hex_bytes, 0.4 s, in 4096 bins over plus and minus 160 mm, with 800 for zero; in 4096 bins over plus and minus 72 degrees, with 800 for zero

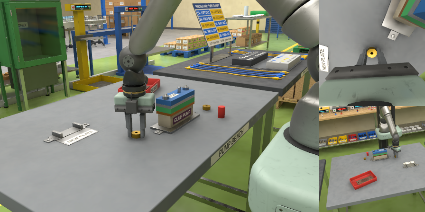R -74 368 832, 1 100 0, 99 -1 -17, 28. Base. Camera 383, 0 32 95, 100 1 0

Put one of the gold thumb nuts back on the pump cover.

84D8485A580D804766FFD800800800
